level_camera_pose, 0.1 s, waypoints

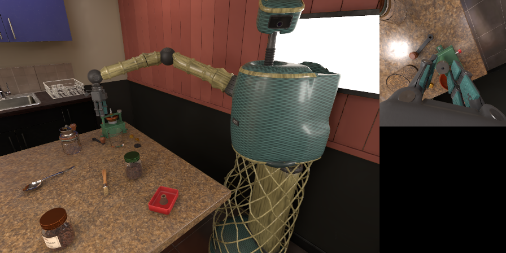R -577 466 1252, 0 100 0, 9 0 100, 34. Base. Camera 637, 0 41 91, 100 0 0
R356617563500600500509500600034 B500500500

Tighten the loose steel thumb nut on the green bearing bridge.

R356617563500600500465500594034
